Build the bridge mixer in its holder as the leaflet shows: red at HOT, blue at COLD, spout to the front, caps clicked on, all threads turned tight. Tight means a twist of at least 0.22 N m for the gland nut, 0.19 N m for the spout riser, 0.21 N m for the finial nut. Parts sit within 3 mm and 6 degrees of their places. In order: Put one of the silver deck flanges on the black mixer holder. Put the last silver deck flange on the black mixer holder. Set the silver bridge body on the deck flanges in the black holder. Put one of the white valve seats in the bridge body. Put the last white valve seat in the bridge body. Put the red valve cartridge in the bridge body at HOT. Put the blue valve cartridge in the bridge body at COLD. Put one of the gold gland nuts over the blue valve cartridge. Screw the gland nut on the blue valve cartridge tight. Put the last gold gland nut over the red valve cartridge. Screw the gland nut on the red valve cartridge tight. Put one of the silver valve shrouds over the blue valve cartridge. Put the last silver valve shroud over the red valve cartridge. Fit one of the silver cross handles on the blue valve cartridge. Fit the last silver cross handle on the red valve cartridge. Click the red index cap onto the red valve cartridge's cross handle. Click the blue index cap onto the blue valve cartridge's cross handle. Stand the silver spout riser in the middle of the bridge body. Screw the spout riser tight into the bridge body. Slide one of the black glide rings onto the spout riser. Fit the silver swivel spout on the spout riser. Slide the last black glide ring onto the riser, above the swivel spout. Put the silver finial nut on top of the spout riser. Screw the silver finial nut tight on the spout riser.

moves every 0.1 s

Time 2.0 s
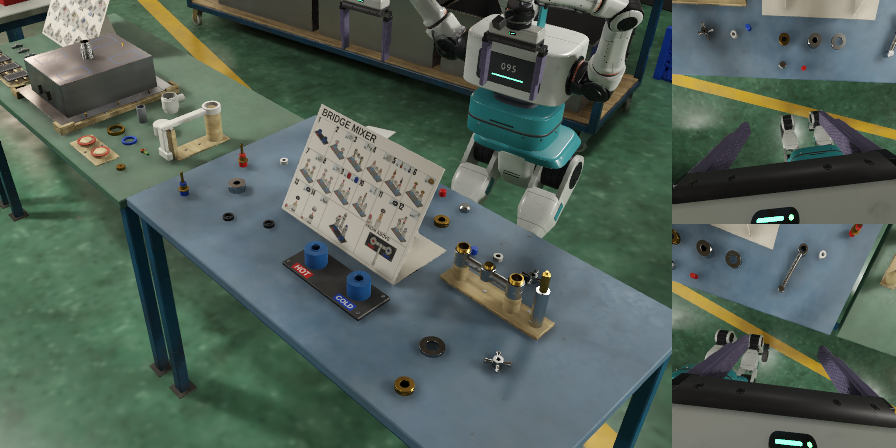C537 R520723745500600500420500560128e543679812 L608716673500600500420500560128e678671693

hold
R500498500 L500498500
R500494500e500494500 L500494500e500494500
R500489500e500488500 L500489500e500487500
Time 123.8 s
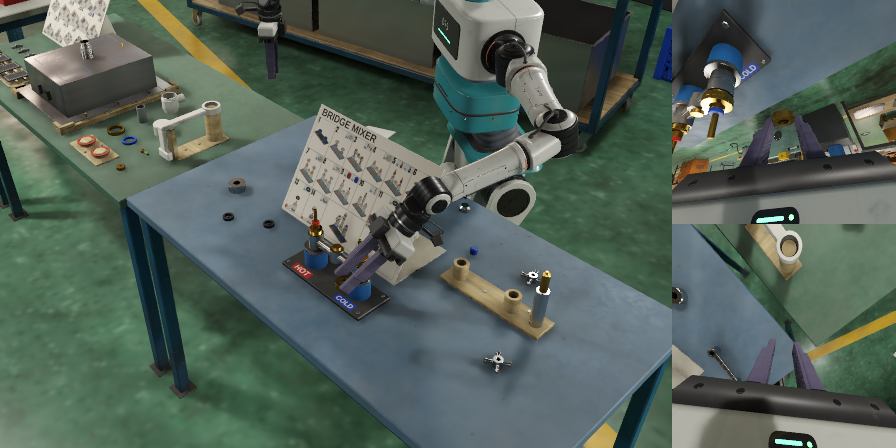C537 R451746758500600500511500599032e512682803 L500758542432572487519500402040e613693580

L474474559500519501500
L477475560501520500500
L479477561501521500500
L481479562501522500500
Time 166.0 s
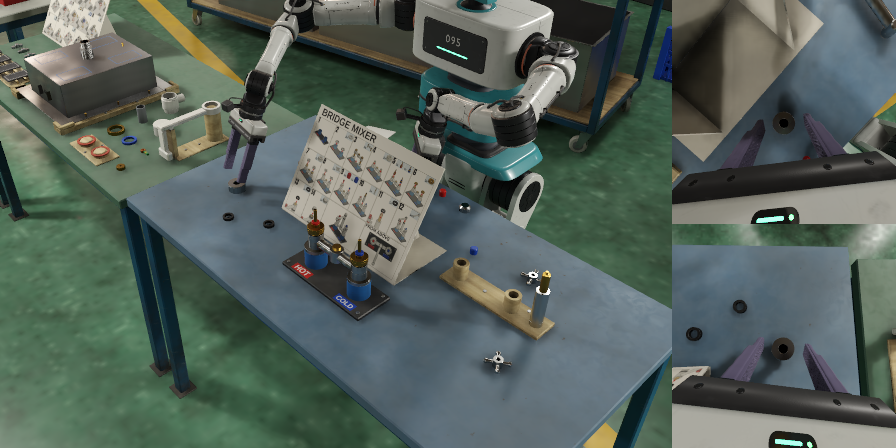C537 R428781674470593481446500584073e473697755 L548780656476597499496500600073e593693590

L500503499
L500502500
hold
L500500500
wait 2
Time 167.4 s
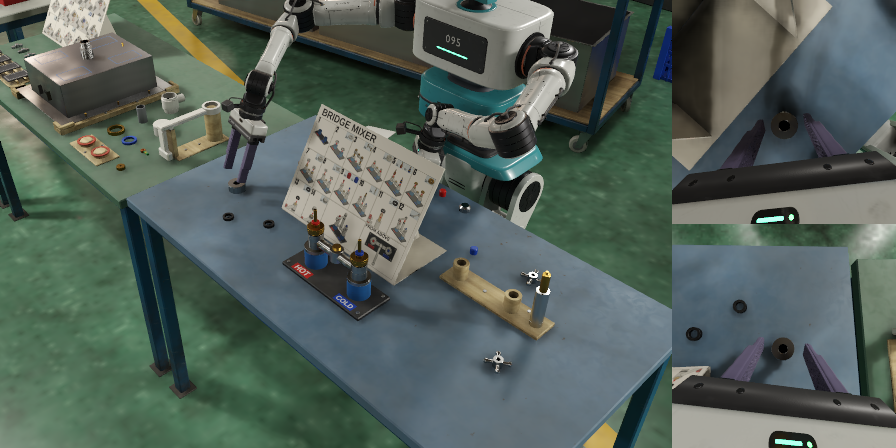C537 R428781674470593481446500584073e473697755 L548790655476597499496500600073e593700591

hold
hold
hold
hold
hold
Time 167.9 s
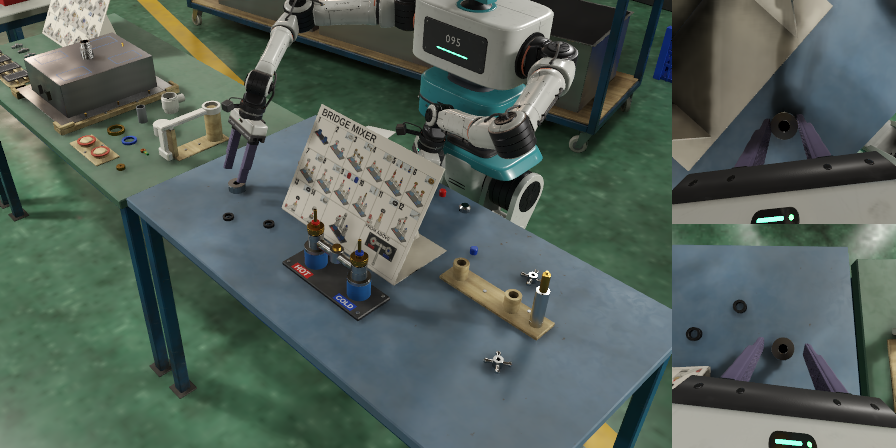C537 R428781674470593481446500584073e473697755 L548790655476597499496500600048e593700591

L500487500
L500472500
L500458500
L500447500
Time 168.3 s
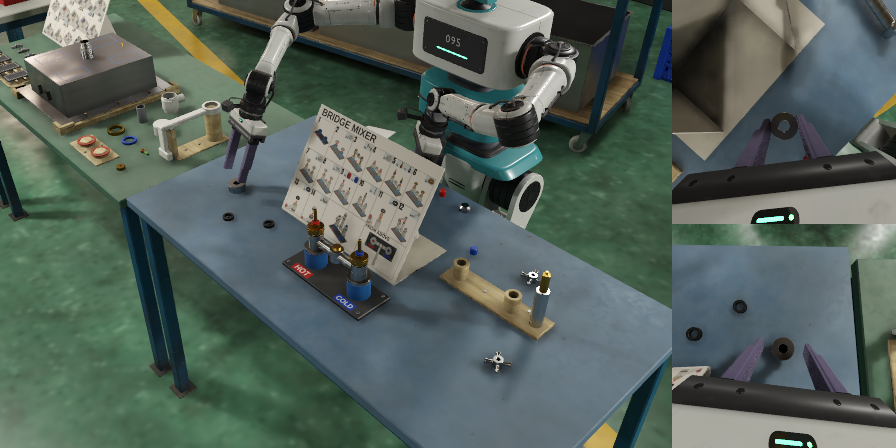C537 R428781674470593481446500584073e473697755 L548776655476597499495500600048e594693590

L500441499
L500439499
L500438500e510459503
L500437500
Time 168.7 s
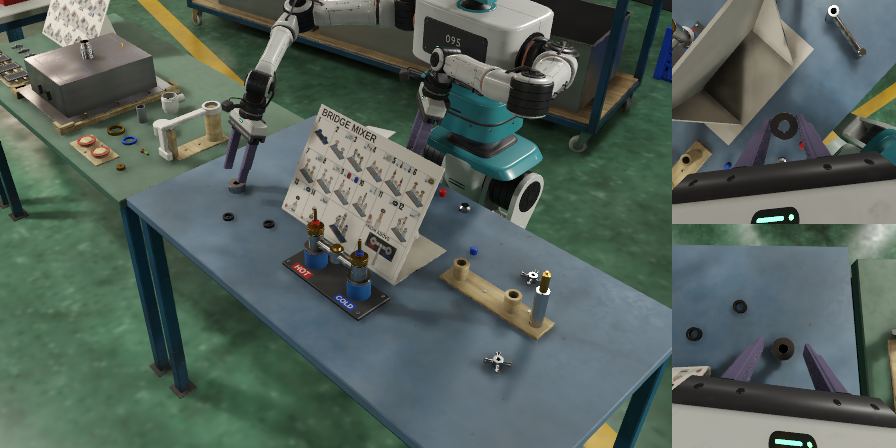C537 R428781674470593481446500584073e473697755 L548749655476597499496500600048e599676589

L499437497
L496439492500499500500
L491445479500493500500
L486454466500486500500
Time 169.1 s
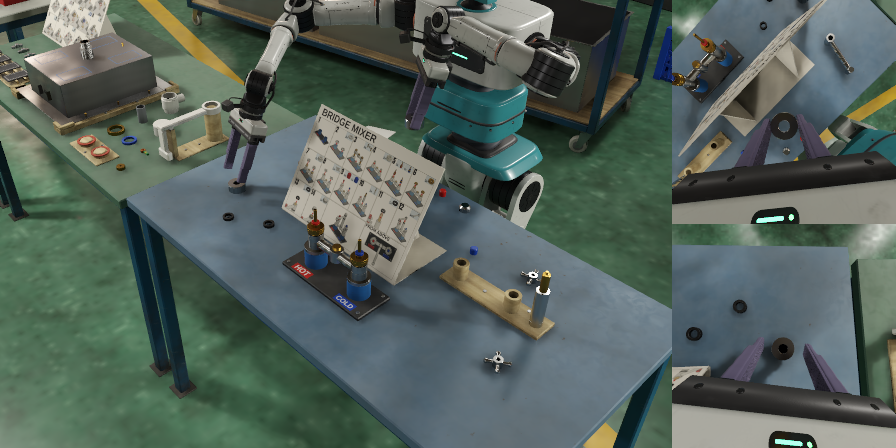C537 R428781674470593481446500584073e473697755 L546724648476597498488499599048e606664590

L481468454500484500500e517490499
L478481446499484500500
L476492442499485500500
L476501441499486500500
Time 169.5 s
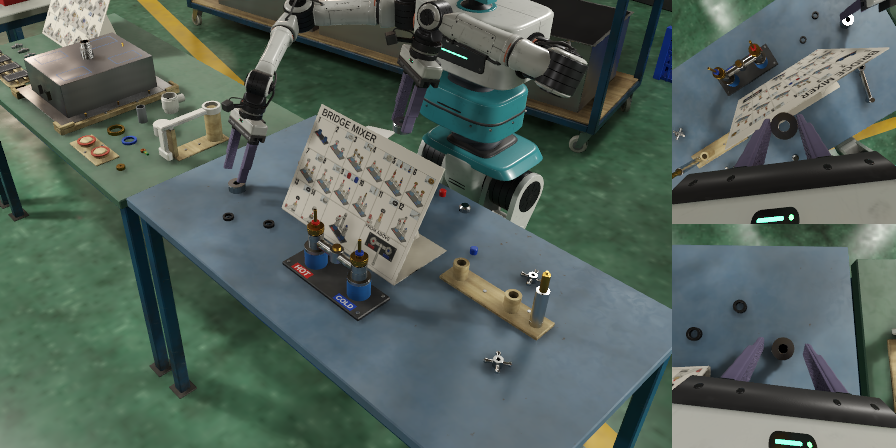C537 R428780674470593481446500584073e473697755 L536716625478597493466499594048e612663588

L476508441499486501500
L476513442499487501500
L476516442499487501500e495509498
L477519443499487501500
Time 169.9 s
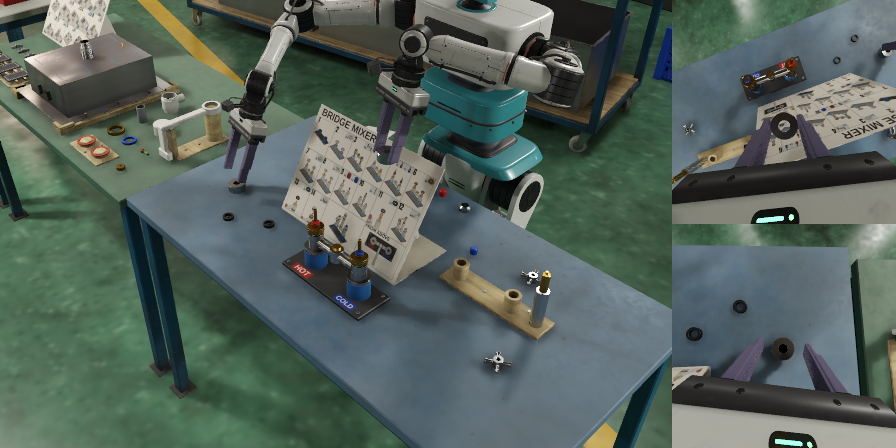C537 R428780674470593481446500584073e473697755 L526722600480597489447499585048e611668587

L477522444498487501500
L477525445499487500500
L478527447499486500500
L479529450498485501500
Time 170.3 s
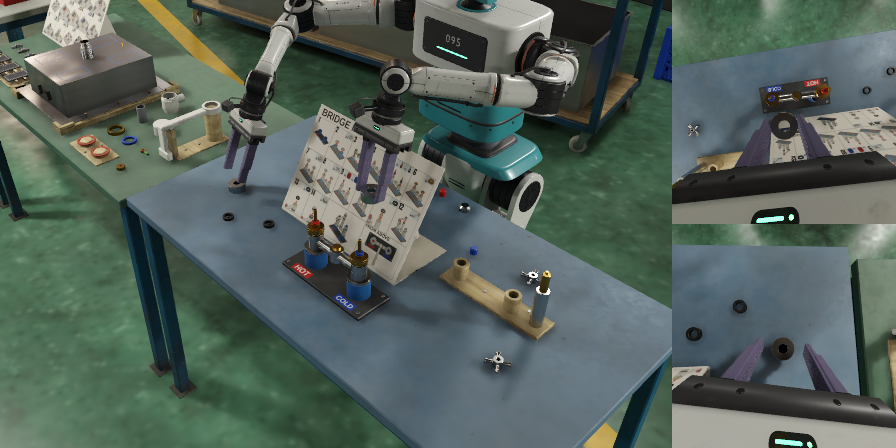C537 R428781674470593481446500584073e473697755 L516733576483597485431499572048e604674587

L483528457498486501500
L487526467499487501500
L491522479499492501500
L494518489
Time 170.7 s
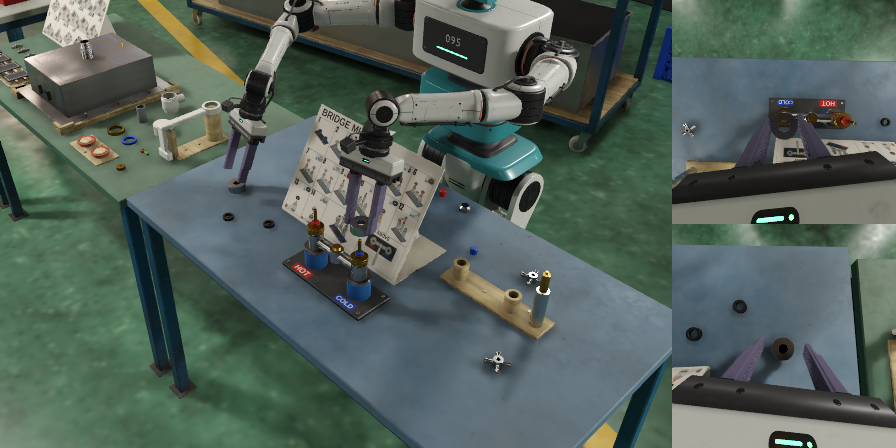C537 R428781674470593481446500584073e473697755 L511743564485597482421499561048e596680590

L497512496
L499506499499500500500
L500503500
L500502501
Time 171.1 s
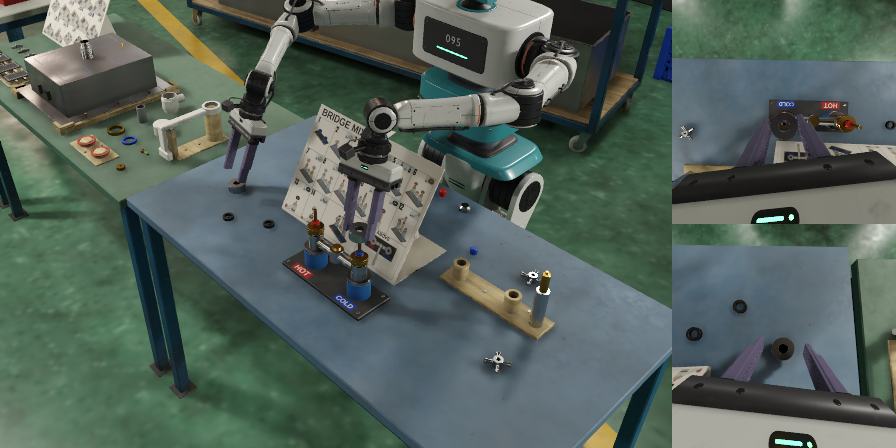C537 R428781674470593481446500584073e473697755 L511746563485597481421500561048e595682590

hold
L500500500
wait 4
R500504500 L500505500
R500510500 L500511500
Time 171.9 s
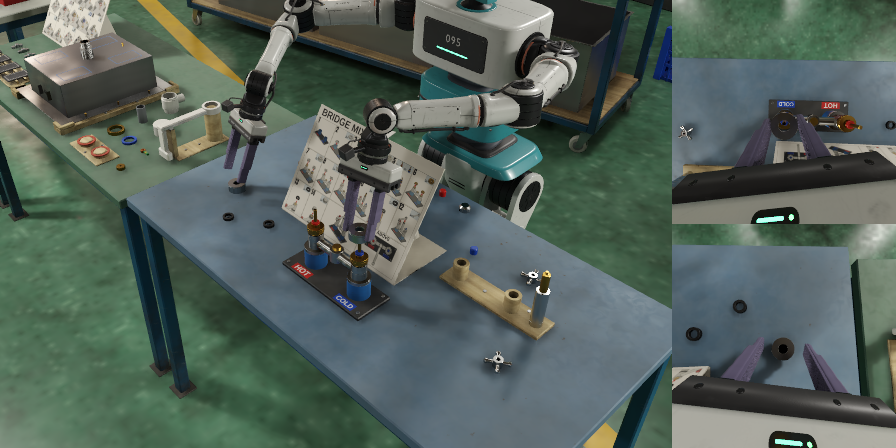C537 R428781674470593481446500584073e473697755 L511747563485597481421500561048e595682590

R501516501 L500517500
R500518501 L501521499
R500515500 L501522499
R500511500500500500464 L500522500
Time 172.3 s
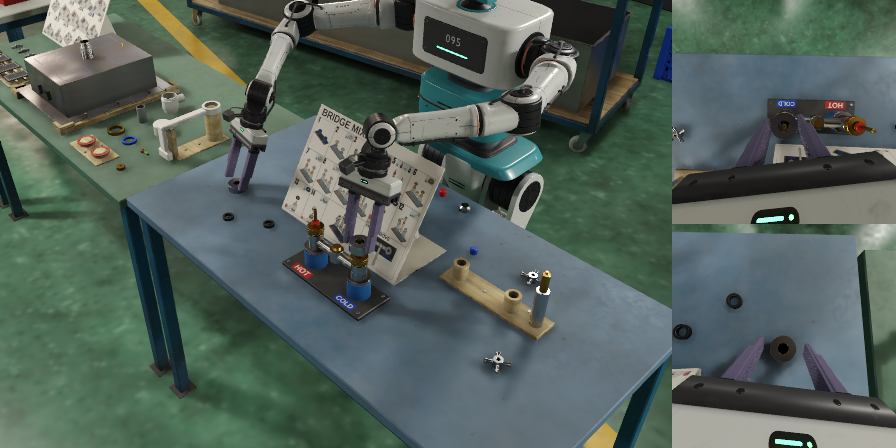C537 R428788674470593481446500584073e473700753 L511756563485597481421500561048e595686589

R500506500 L499521501
R500503500 L500520501
L500514500
L500509500
